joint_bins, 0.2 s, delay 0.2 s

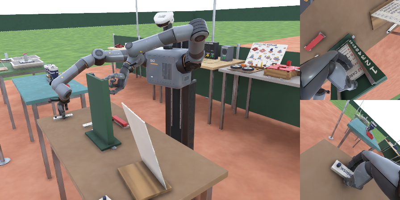R joints 87 53 -119 47 -86 83 -58, 618 -448 17, -1 -2 -100, -37 -93 2, 27, tips 16 25 124, 25 68 125, 6 68 125, -14 43 57. L joints 128 59 -110 109 -105 44 73, 608 20 297, 96 -27 -4, 3 -2 100, 44, tips 16 -16 124, 26 -76 125, 6 -77 125, -13 -41 61. Torso joints 586. Base. Camera 1345 895 612, -73 -60 -34, -63 78 -3

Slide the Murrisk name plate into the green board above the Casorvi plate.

128 128 128 128 128 128 128 32 128 128 128 128 128 128 128 128 128 128 128 128 124 130 135 122 156 133 122 118 128 128 128 128 128 128 128 128 128 128 128 129 128 128 128 128
